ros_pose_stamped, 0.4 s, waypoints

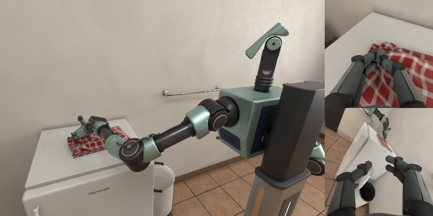R 277 -33 923, 32 94 -12, 70 -15 70, 30, tips 0 -24 145, 12 23 147, -12 23 146. L 594 721 901, 69 45 -56, 50 -86 -7, 0, tips 0 -9 139, 12 6 143, -12 8 142. Camera -395 687 1419, 83 -43 -35, -44 -90 4
right_pose: {position: {x: 0.2767, y: -0.0325, z: 0.9229}, orientation: {x: -0.395, y: -0.635, z: -0.647, w: 0.150}}
right_gripper: {position: 0.0301}
right_thumb: {thumb_x: 0.0000, thumb_y: -0.0241, thumb_z: 0.1455}
right_index: {index_x: 0.0115, index_y: 0.0232, index_z: 0.1467}
right_middle: {middle_x: -0.0115, middle_y: 0.0230, middle_z: 0.1463}
left_pose: {position: {x: 0.5941, y: 0.7208, z: 0.9013}, orientation: {x: -0.858, y: -0.214, z: -0.442, w: 0.150}}
left_gripper: {position: 0.0000}
left_thumb: {thumb_x: 0.0000, thumb_y: -0.0092, thumb_z: 0.1387}
left_index: {index_x: 0.0115, index_y: 0.0060, index_z: 0.1428}
left_middle: {middle_x: -0.0115, middle_y: 0.0077, middle_z: 0.1423}

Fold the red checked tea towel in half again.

right_pose: {position: {x: 0.2770, y: -0.0327, z: 0.9230}, orientation: {x: -0.398, y: -0.634, z: -0.646, w: 0.150}}
right_gripper: {position: 0.0312}
right_thumb: {thumb_x: 0.0000, thumb_y: -0.0237, thumb_z: 0.1450}
right_index: {index_x: 0.0115, index_y: 0.0240, index_z: 0.1459}
right_middle: {middle_x: -0.0115, middle_y: 0.0225, middle_z: 0.1463}
left_pose: {position: {x: 0.5962, y: 0.7220, z: 0.9036}, orientation: {x: -0.858, y: -0.213, z: -0.442, w: 0.150}}
left_gripper: {position: 0.0001}
left_thumb: {thumb_x: 0.0000, thumb_y: 0.0051, thumb_z: 0.1452}
left_index: {index_x: 0.0115, index_y: -0.0044, index_z: 0.1468}
left_middle: {middle_x: -0.0115, middle_y: -0.0036, middle_z: 0.1465}
